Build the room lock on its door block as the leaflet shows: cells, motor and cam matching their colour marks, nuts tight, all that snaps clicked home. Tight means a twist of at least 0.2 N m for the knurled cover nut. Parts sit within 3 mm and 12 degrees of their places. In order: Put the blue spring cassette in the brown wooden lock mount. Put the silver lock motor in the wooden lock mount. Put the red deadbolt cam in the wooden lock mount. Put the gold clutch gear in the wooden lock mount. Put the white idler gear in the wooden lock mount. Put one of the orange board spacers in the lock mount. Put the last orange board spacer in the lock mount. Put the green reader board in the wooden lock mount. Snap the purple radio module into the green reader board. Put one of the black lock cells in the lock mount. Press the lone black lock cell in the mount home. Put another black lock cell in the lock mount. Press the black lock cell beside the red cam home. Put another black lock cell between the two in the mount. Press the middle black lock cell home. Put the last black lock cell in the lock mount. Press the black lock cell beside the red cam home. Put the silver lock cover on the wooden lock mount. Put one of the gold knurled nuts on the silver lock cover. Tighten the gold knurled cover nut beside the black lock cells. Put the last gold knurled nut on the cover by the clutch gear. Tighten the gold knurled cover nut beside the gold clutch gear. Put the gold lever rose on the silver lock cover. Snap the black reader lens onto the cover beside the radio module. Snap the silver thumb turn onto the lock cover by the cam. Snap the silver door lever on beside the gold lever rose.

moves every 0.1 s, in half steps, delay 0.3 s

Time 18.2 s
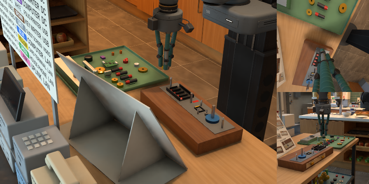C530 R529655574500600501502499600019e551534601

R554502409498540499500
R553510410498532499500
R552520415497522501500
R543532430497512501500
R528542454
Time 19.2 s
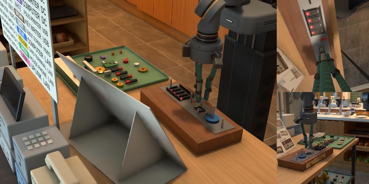C530 R555665533500600501554499584019e568549572

hold
hold
hold
R497508501
R496516502
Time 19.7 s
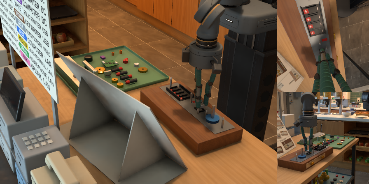C530 R554668533500600500555500584019e567551571

R496516502
R499512502
hold
hold
R500504500500500500510
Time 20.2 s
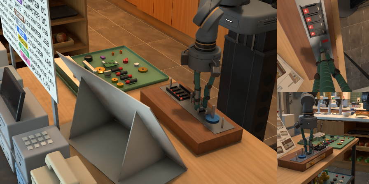C530 R554671534500600500555500584019e567552570

R500504500500500500506
hold
hold
R500498500
R500484500
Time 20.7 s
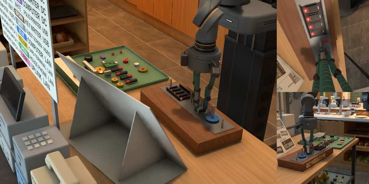C530 R554671534500600500555500584025e566552570

R500466500
R498452508
R490446520
R475454545500498500500
R460466569500494500500
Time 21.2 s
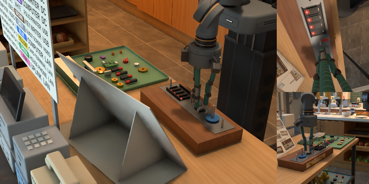C530 R554666534500600500555500584025e567550572

R452478586503492499500
R449488591503492499500
R447496594503492499500
R447500594503492499500
R449500595501490498500
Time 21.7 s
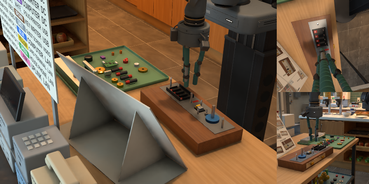C530 R544656550500600499551501586025e563539585

R450500593500490500500
R447500594502490501500
R448502592503490499500
R450502593503490499500
R447500594502490501500
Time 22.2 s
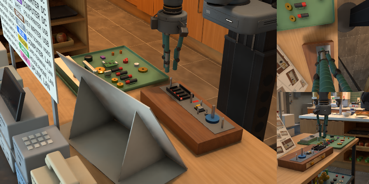C530 R530656576500600499543501590025e552533601

R450500593502490501500
R449500595502490501500
R447500594502490501500
R448500592503490499500
R448500592503490499500
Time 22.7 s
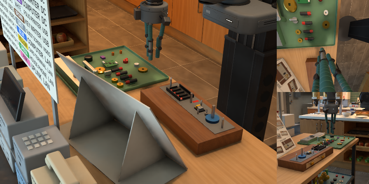C530 R515656602500600499533501594025e541531617

R450502593502490501500
R450510593500490500500
R449522591500492500500
R453544581502494501500
R461560568502494501500
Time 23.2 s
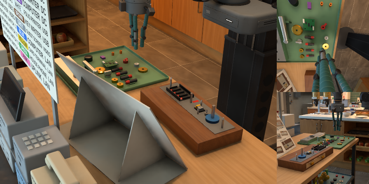C530 R501657628500600500524500597025e531531635

R473568547
R486566527501498503500
R493552512
R497534501
R501518498
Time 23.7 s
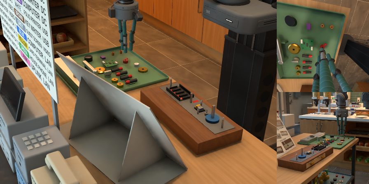C530 R490671646501600500518500598025e513541648

hold
R500500500
hold
hold
R501510498500500500509
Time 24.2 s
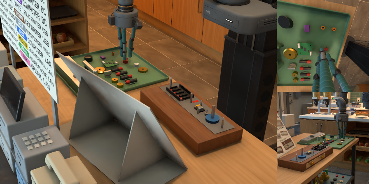C530 R490678647500600500518500598025e507547649

R501518498
R498520499
R498516499
R500508500
R500502500500500500500
hold
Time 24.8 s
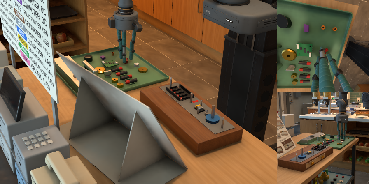C530 R490681647500600500518500598034e505550649

hold
hold
R500500500500500500476
hold
hold
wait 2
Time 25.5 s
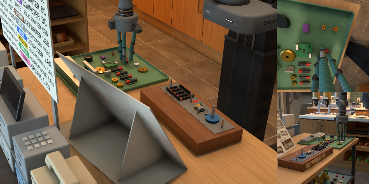C530 R490682647500600500518500598032e504551648

hold
hold
hold
hold
hold
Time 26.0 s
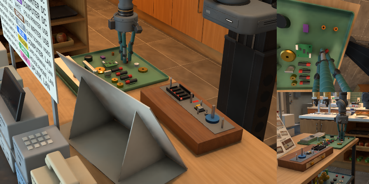C530 R490682647500600500518500598020e504551648

R500490500
R500474500
R502452497500504500500
R505428491500508500500
R515416476501514498500
